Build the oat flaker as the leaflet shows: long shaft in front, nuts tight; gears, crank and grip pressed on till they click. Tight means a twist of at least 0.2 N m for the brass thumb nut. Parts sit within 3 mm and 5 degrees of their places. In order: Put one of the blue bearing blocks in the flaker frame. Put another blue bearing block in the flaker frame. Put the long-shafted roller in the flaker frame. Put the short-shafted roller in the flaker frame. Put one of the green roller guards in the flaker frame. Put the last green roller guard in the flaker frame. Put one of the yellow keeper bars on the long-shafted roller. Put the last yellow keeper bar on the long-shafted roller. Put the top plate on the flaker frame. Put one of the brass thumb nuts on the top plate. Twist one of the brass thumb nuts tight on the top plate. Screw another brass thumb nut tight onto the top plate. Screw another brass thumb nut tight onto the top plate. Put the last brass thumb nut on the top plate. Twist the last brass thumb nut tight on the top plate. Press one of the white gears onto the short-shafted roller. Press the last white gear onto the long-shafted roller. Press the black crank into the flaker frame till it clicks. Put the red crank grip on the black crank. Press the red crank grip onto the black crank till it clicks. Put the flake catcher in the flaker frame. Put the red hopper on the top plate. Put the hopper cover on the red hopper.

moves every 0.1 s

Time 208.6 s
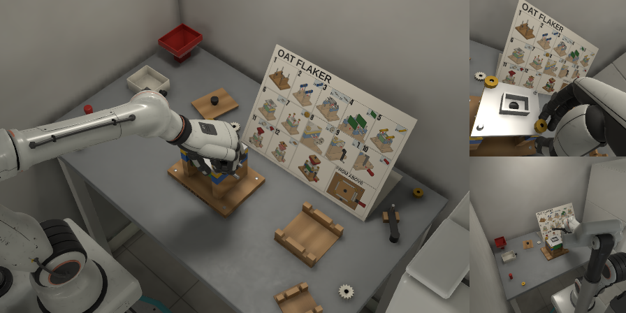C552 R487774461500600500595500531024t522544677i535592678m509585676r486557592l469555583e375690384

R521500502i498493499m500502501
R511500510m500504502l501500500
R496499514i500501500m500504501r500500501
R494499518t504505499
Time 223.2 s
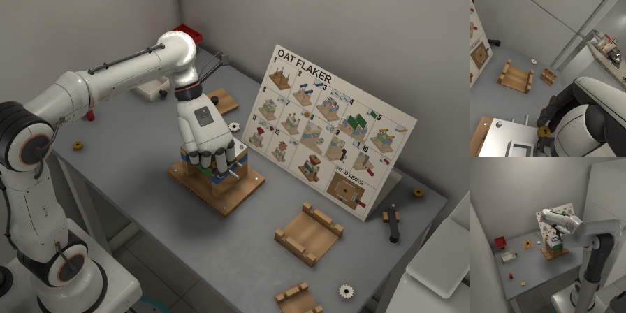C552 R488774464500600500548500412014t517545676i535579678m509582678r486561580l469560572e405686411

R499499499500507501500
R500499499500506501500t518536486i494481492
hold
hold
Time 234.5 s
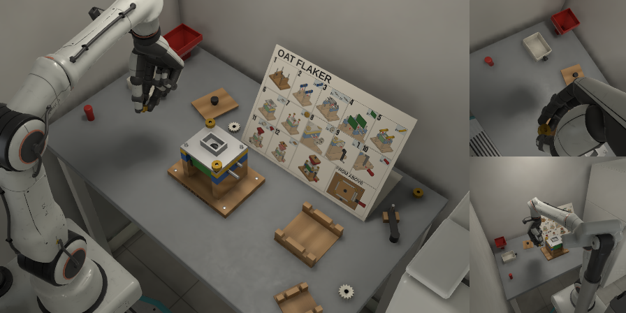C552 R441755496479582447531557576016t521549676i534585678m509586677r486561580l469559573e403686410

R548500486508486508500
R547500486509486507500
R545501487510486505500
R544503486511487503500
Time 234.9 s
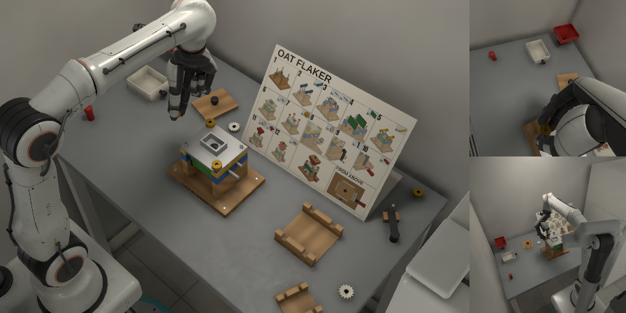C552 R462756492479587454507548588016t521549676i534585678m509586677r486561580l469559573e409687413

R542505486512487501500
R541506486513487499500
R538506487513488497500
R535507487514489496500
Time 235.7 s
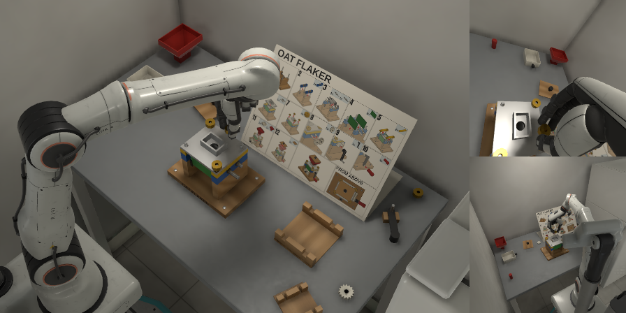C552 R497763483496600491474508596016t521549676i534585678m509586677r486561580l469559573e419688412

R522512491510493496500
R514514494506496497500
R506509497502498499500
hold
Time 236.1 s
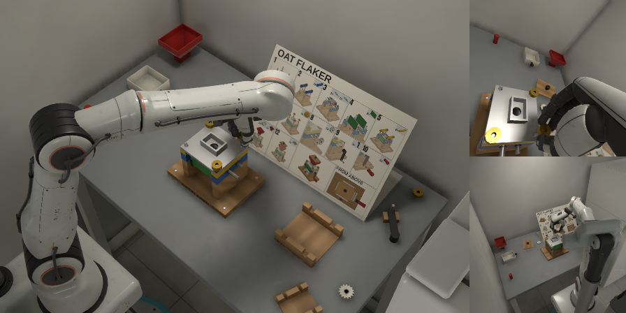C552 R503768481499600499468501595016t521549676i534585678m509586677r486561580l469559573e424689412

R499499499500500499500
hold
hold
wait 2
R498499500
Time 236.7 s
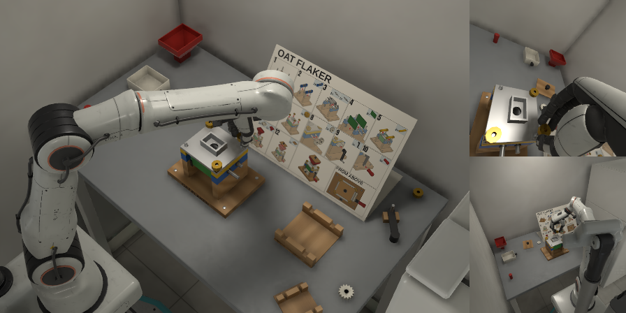C552 R503768481500600499468501595016t521549676i534585678m509586677r486561580l469559573e423689412

hold
R498499499
hold
hold
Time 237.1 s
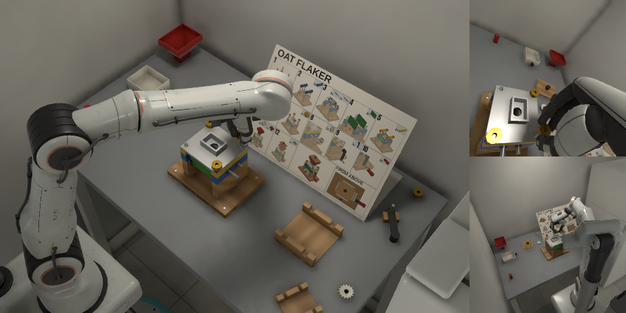C552 R502768481500600499468501595016t521549676i534585678m509586677r486561580l469559573e423689412

Rt502513496i498492497
R500500499
R500503499
R499505498
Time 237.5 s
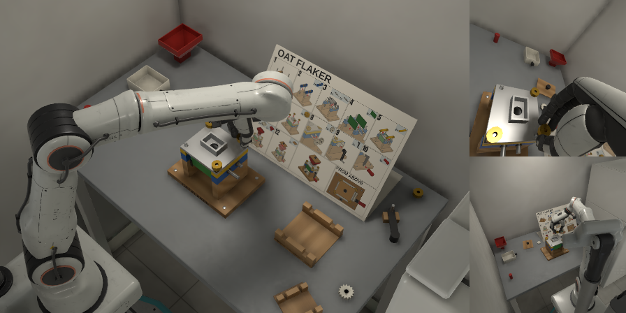C552 R502768481500600499468501595016t521548676i534585678m509585677r486561580l469559573e423689412

R499505498501500501500
R500504498
R500504499
R499505499
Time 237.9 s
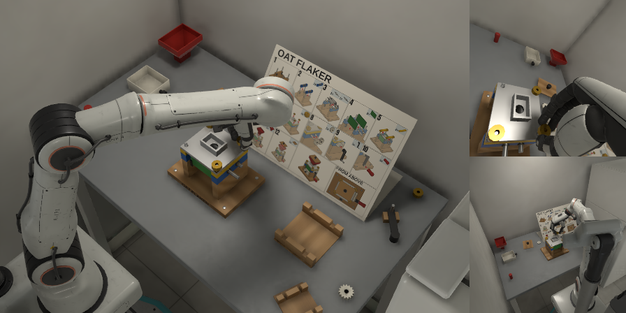C552 R502771481499600500468500595016t521548676i534585678m509585677r486561580l469559573e424689412

R499505499
R499505499
R499505499
R500505499
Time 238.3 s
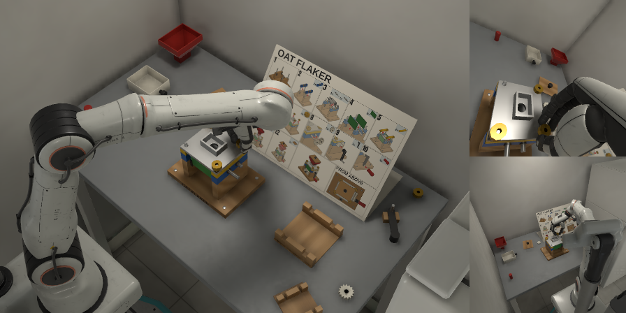C552 R502773480499600500468500595016t521548676i534585678m509585677r486561580l469559573e424689412

R499499499
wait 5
Rt501512497m500494498
R500500499t500505499i499497499m500497499
Rt500499500i500501500m500501500
Ri500501500
Rt500498500i500501500m500502500
Ri500502500m500502500
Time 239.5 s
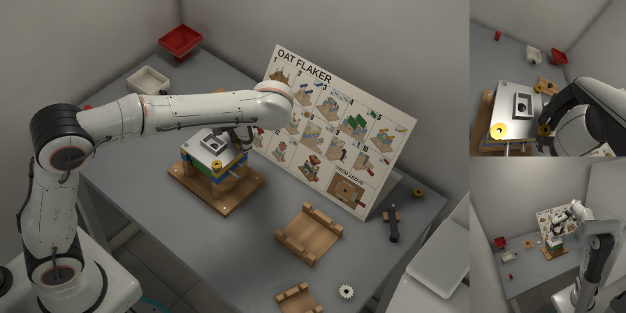C552 R502773480499600500468500595020t521546677i534587678m509588677r486561580l469559573e424689412

hold
hold
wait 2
R498500505
R495501509
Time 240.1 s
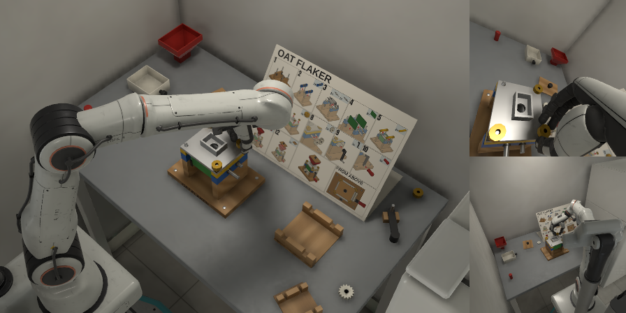C552 R502774482499600500468500595024t520543677i534589678m509589677r486561580l469559573e424690412

R488501509499500499500t500499500i500499500m500499500r501500501l500500501
R483501505t501503499
R490500492t502507498
R504499481t503511498r499500500
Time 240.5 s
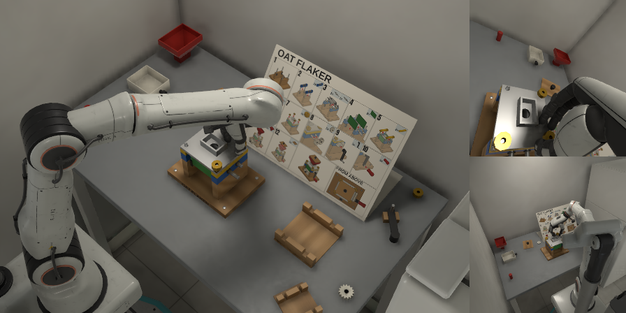C552 R498774480500600499468501595024t521543676i534588678m509588677r487561581l469559573e420688411

R512499485t501507498
R515500497t500501500m500497499r499499502l500499502
R517501502t499498501m500493498
R516500505m500492497l501499501
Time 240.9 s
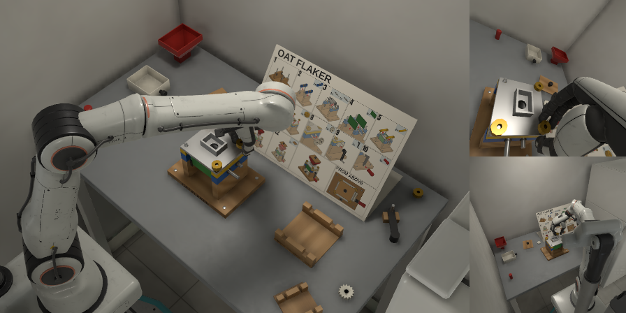C552 R503774480499600499468500595024t521545676i535592679m509590678r486560582l468558575e425690412

R508500514
R497500520i498493498m499500500l501500500
R489500510m500502501r500500501l500500501
R485498495i499500500r500499503l500499502
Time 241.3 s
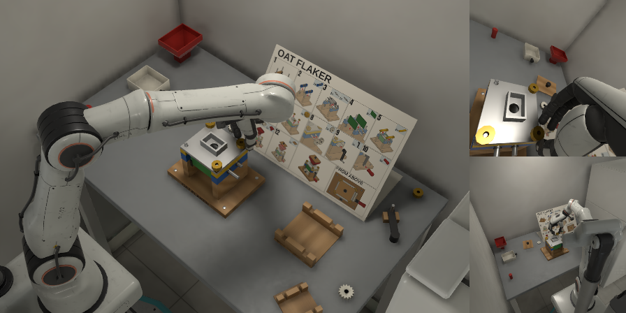C552 R504774484500600498468501595024t516541677i533587677m509587677r486559583l469558576e426691414

R481499493t504503499i500502500
R479499497t507504499m500501500r500499502l501500502
R489499491t508508498r500500501l501500502
R502498481t506511498r500500501
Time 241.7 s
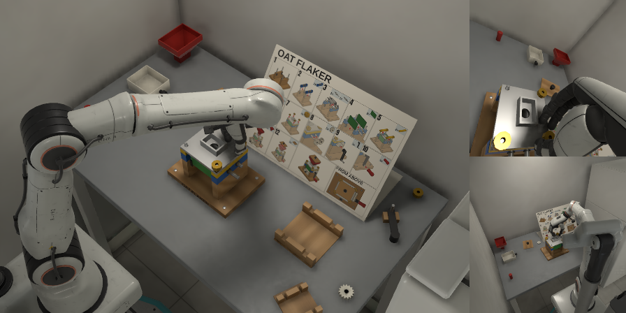C552 R499774480501600499468501595024t522543676i533589677m509589677r486558586l469557578e421688411

R512499485
R515500497t499500500r500500501
R517501503t497498501m499493498
R516500505i500499500m499492498
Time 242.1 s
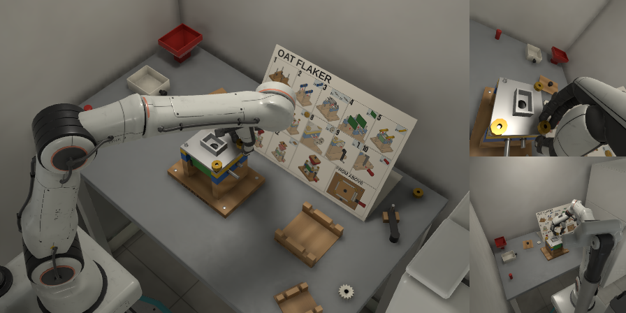C552 R503774479500600499468500595025t522545676i534592678m509591678r486558587l469557579e425690412

R508500514
R497500520i499493499m501500500
R488500509r500499501l500499501
R485498495i500500501m500502501r500499503l500500502
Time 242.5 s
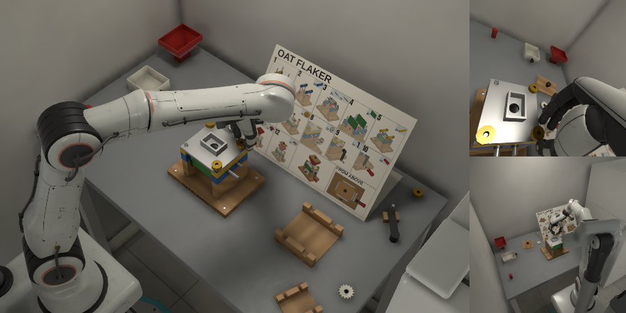C552 R504774484500600498468502595025t516541677i534587678m509588677r486558588l469556579e426690414

R481499493t504503499i500501500l501500502
R479499498t507504499m500501500l501500502
R488499491t508507499
R503499481t505511498
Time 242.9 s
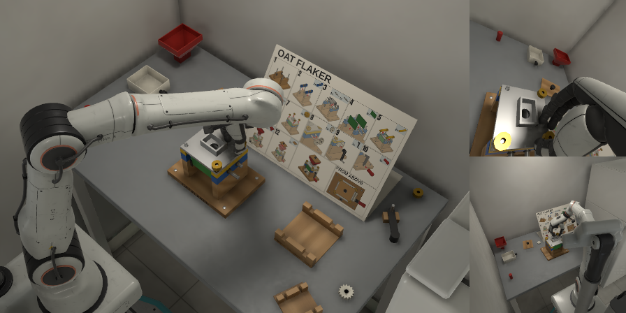C552 R498774482500600499468501595027t522541677i534588678m509589678r486557590l470556582e420688411

R512499485
R515499498t499500500r500500501
R517501502t498498500m499493498
R516501505t498497501m499493498
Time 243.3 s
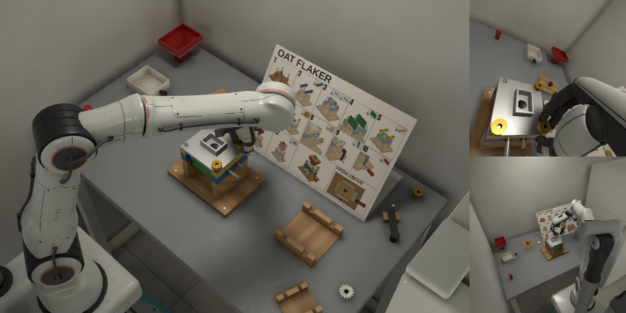C552 R504774480499600499468500595025t522545676i535593679m509589678r486557591l470556582e425690412

R508500514m500495499
R498500521i499494499m500500501
R488499510m500502501
R485498494r500500501l500499501
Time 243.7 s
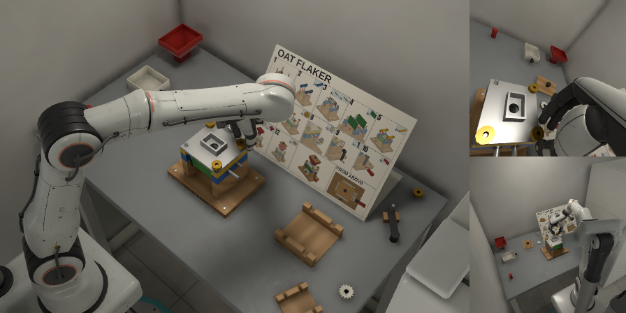C552 R504774484500600498468502595027t517540677i534588678m509588678r486557591l470556582e426691414

R481499493t503504499i500501500
R479499498t506505499
R489499491t507508499
R502498481t505512498
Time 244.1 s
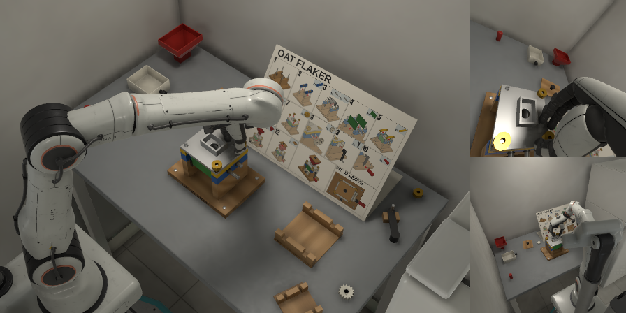C552 R498774480501600499468501595025t523543677i534589678m509589678r486557592l469555583e420688411

R512499485
R515500497t499500500m500498499l501500501
R517501502
R516500505t498497500m500493497
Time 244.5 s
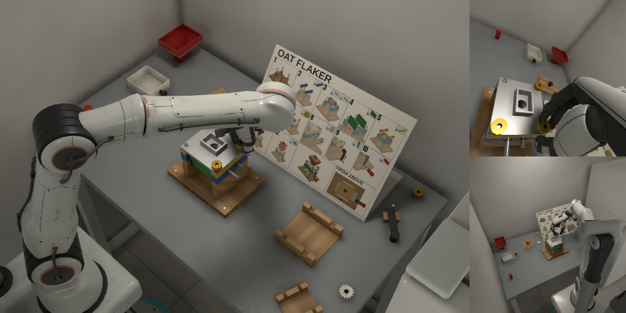C552 R504774480499600499468500595025t522545676i535594679m509590678r486557592l470555584e425690412

R507499514t499498500i499496499
R497500521i498493499m500499500
R488500510m500502501
R485499494i500499500r500500501
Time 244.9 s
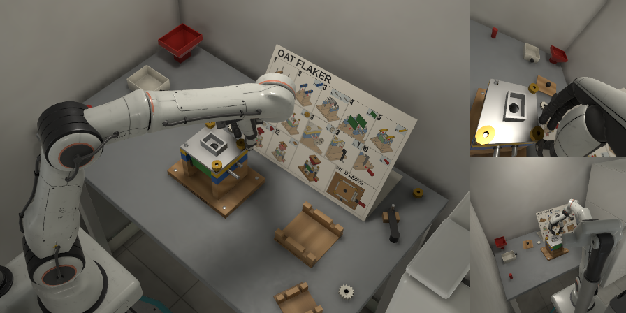C552 R504774484500600498468502595026t517541677i533587678m509588678r486557592l470555584e426691414

R480499493t503504500i501501500
R479499498t506505500
R490499491t507508499i500501500
R503499481t505511498
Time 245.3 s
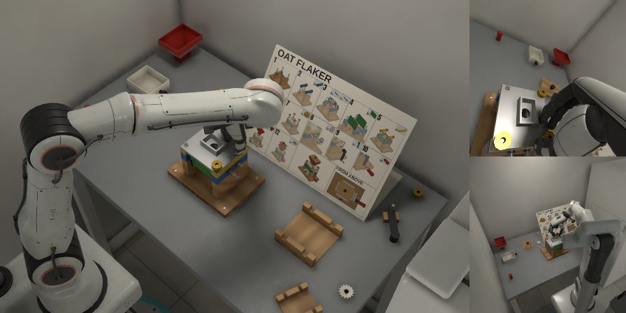C552 R499774480501600499468501595024t523543677i534589678m509589678r486557593l470555584e420688411

R512499486t502507499
R513499497t499500500
R510501500t498498500m500493498
Rt498497500m499493498
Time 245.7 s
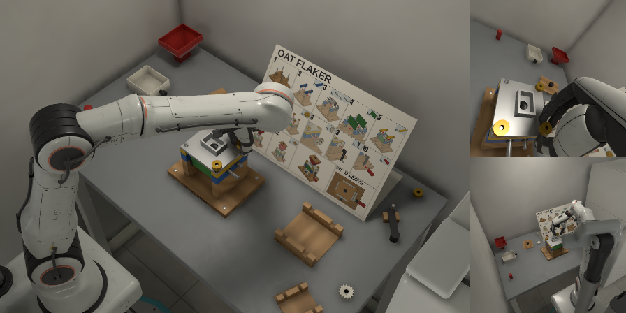C552 R502774479500600499468500595025t523546676i534591678m509593679r486557593l470555584e424689412

Rm499493498
Rm499493498
R502499499i499497499m500492497
R508499500
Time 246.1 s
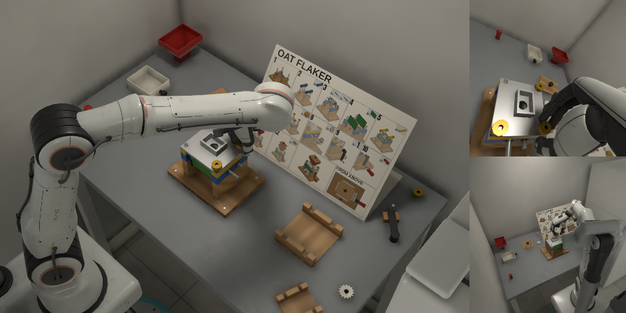C552 R503774479500600499468501595026t522544676i534591678m508591679r486557593l470555584e424689412

R513500503i499496499m500493497
R507500513i499494499m500496499
R497500520i499492498m500502501
R488500510i499495499m500504502
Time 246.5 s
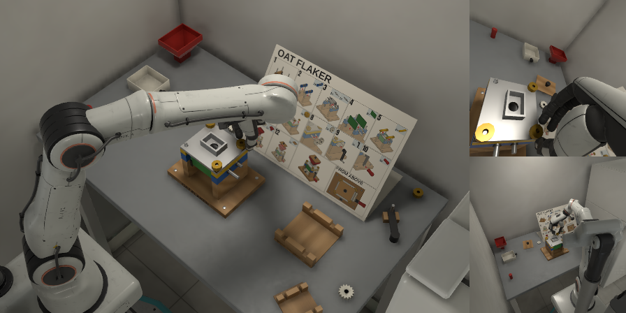C552 R505774485500600498468501595024t520541677i533587677m509586677r486557593l470555584e427691414

R485499494t500501500i500501500m500505501
R481499493m500503501
R479499498t506505500i501503501
R489499491t507507499
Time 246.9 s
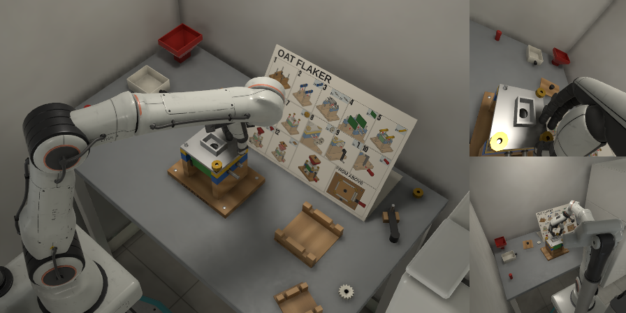C552 R498774482500600499468501595030t521538678i534589678m509589678r486557593l470555584e421689412

R502499481t505511498
R512499485t502507499
R515499497t499500500
R517501503t498498501m500493498
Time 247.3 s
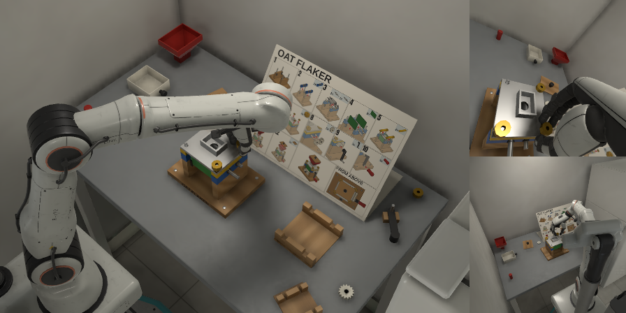C552 R502774479500600500468500595024t523547676i534590678m509595680r486557593l470555584e423689412

R516500505m500492498
R507500514t499498500i499496499
R497500521i498493499m500500499
R489499510i499496499m500502500
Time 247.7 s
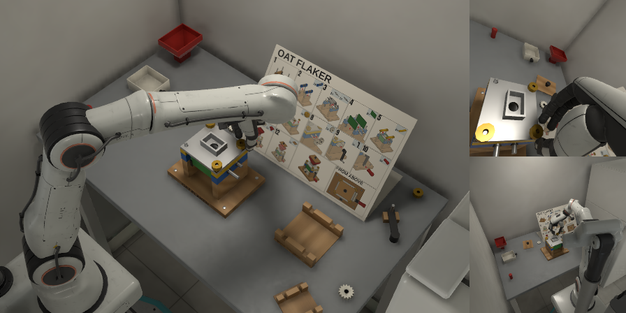C552 R505774485500600498468501595026t520541677i534588678m509588677r486557593l470555584e427691414

R485498494i500500499l500500501
R480499493t503504500i500501500
R479499498t506505499
R490499491t506508499
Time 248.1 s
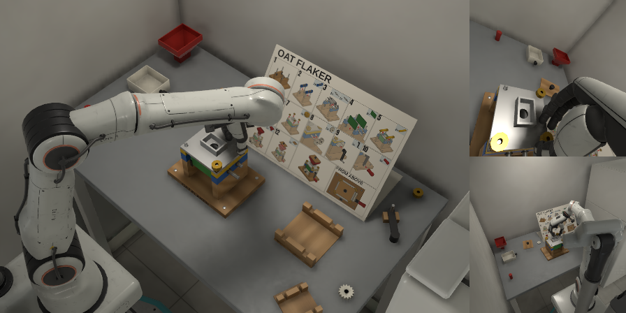C552 R498774482500600499468501595030t521538677i534589678m509589678r486557593l470555585e421689412

R503499481t505511498
R512499485t502507499
R515499498t499500500
R518501503t498497500m500493498
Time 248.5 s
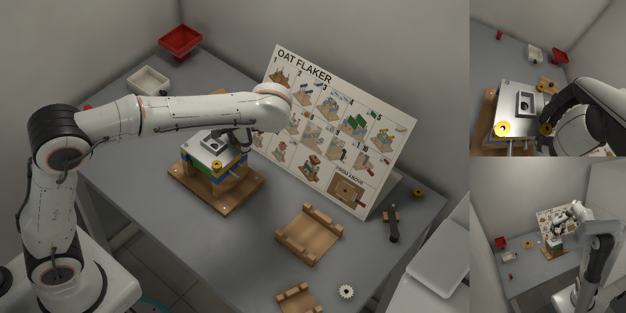C552 R502774479500600500468500595024t524547676i534589678m509594679r486557593l470555585e423689412

R516500505m500493498
R507500513m500497499
R496500520i499494498m500501500
R488500510
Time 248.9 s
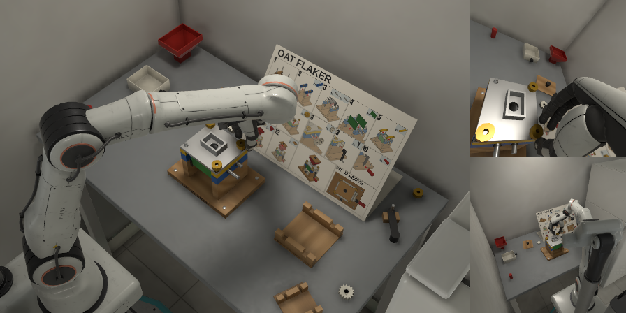C552 R505774485500600498468501595027t520540677i534588678m509588677r486557593l470555585e427691414

R485498495
R481498493t503504500i500501500
R479499498t505506500i500501501
R489499491t506508500
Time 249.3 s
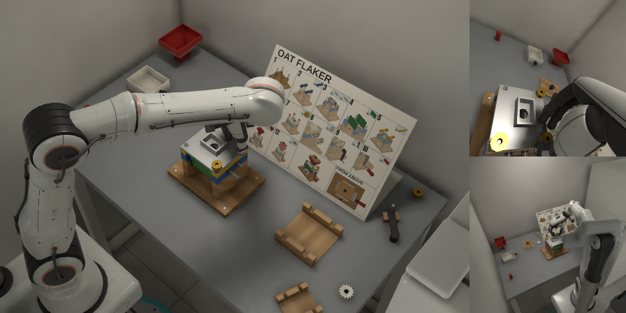C552 R498774482500600499468501595030t521538678i534589678m509589678r486557593l470555585e421689412

R503499481t505511498
R512499485t502507499
R515500498t499500500
R518501503t498497501m499494499
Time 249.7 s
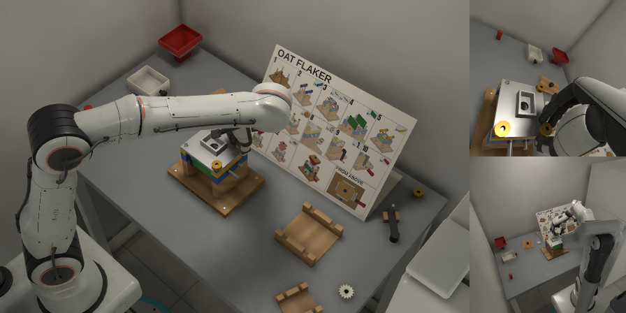C552 R503774479500600499468500595024t523546677i534591679m509593679r486557593l470555585e423689412

R516500505t498497500m499493498
R507499514
R497500520i499494498m501500500
R489500510m500502501
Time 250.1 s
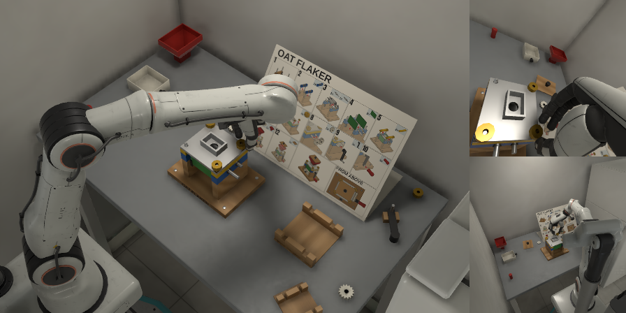C552 R505774485500600498468501595026t520541677i534589678m509588677r486557593l470555585e427691414

R485499494
R480498493t503503500i500501500
R479498498t506505500
R489499491t507508499
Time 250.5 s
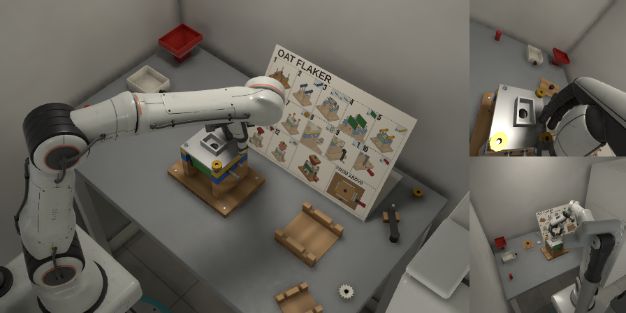C552 R498774483500600499468501595031t520537678i534589678m509589678r486557593l470555585e421689412

R502499481t505511498
R512499485t502507499
R515499497t499500500m500498499r500500501
R518501502t498498501m500493498
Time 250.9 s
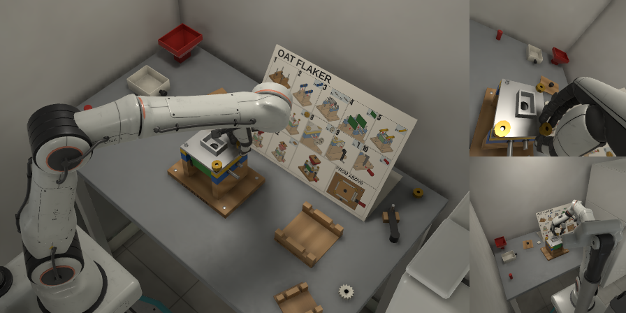C552 R503774479500600499468500595025t523546676i534591678m509593679r486557594l470555585e423689412

R516500505t498497500
R507500514i499496500m500496499
R496500521i499493499m500500499
R488500510m500501500
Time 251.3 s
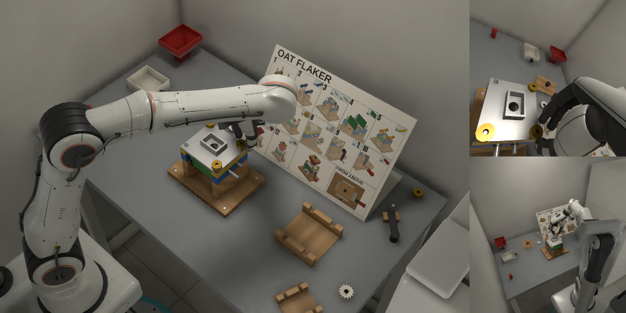C552 R504774485500600498468501595026t519541677i534588678m509588677r486557594l470555585e427691414

R487498494i500499500
R490499491t504504500i500501500
R494499496t506505500
Rt506506499
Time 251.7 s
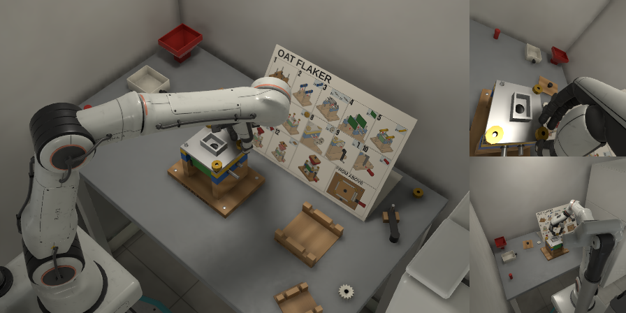C552 R502774482500600499468501595028t519540677i534589678m509589678r486557594l470555585e424689413

Rt505507499
Rt505507499
Rt504508498
Rt504509498
